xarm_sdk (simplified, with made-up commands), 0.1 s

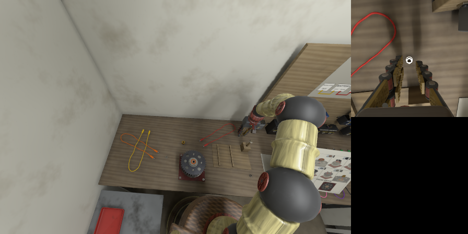R 676 -72 52, -1 0 -100, 20 -98 -1, 26. Base. Camera 48 216 976, 53 20 -82, 35 -94 0
arm.set_servo_cartesian([675.8, -72.2, 51.5, -179.6, 0.5, 11.4])
arm.set_gripper_position(166)
base.move(0.0, 0.0, 0.0)

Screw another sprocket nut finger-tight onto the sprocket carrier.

arm.set_servo_cartesian([676.6, -71.9, 44.0, -179.6, 0.5, 11.3])
